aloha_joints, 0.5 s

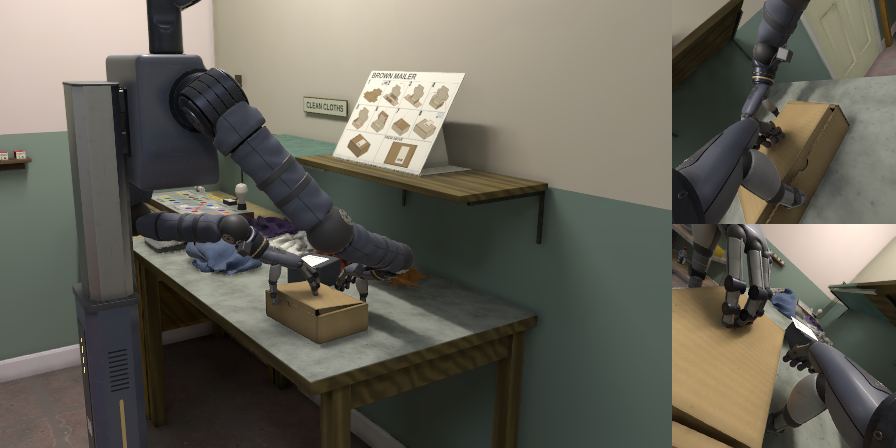R joints 36 21 -57 55 107 -61 -98, 484 -47 45, -4 34 -94, -11 93 34, 88, tips 15 -5 124, 21 98 125, 4 98 125, -12 98 121, -27 96 106. L joints -10 13 -54 111 -30 -54 40, 326 -40 82, 19 -8 -98, -90 39 -21, 85, tips 15 2 125, 21 -98 125, 4 -97 125, -13 -96 122, -27 -95 107. Torso joints 829. Base. Camera -382 -1458 651, 49 84 -24, 86 -50 0
[-0.180, 0.229, -0.944, 1.939, -0.532, -0.944, 0.701, 0.88, 0.015, 0.002, 0.125, 0.021, -0.098, 0.125, 0.004, -0.097, 0.125, -0.013, -0.096, 0.122, -0.027, -0.095, 0.107, 0.622, 0.369, -0.988, 0.968, 1.869, -1.066, -1.709, 0.92, 0.015, -0.005, 0.124, 0.021, 0.098, 0.125, 0.004, 0.098, 0.125, -0.012, 0.098, 0.121, -0.027, 0.096, 0.106, 0.829, 0.000, 0.000, 0.000]

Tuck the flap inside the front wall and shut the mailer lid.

[-0.172, 0.230, -0.954, 1.885, -0.544, -0.910, 0.737, 0.86, 0.015, 0.002, 0.125, 0.022, -0.095, 0.126, 0.004, -0.095, 0.126, -0.013, -0.096, 0.121, -0.028, -0.097, 0.106, 0.616, 0.581, -0.989, 1.275, 1.791, -0.948, -1.407, 0.62, 0.015, 0.010, 0.125, 0.021, 0.081, 0.125, 0.004, 0.082, 0.125, -0.012, 0.081, 0.121, -0.027, 0.079, 0.109, 0.829, 0.000, 0.000, 0.000]
